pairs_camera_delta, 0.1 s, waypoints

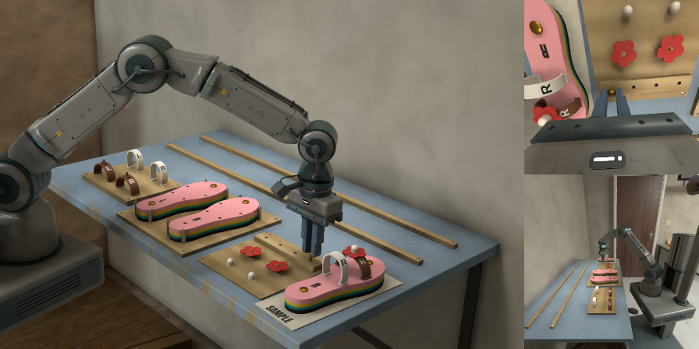R 99 147 1472, -3 93 36, -65 -29 70, 15. Base. Camera 719, 3 -93 -37

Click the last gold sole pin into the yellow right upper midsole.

position x=-10 y=-16 z=-1 rotation rx=+0.2 ry=-0.1 rz=-0.2 grip=-14 | base forward=+1 left=+0 turn_left=+0.1
